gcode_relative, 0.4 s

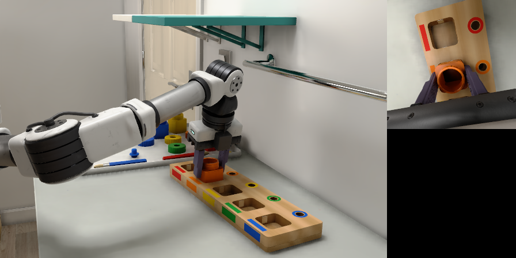R 735 -155 53, -1 26 -97, 99 10 1, 49. Base. Camera 355 -1025 402, 35 90 -26, 93 -36 1

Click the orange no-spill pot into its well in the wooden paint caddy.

G91 G1 X-0.2 Y1.3 Z-10.7 A0.0 B0.0 C0.0 S40.2
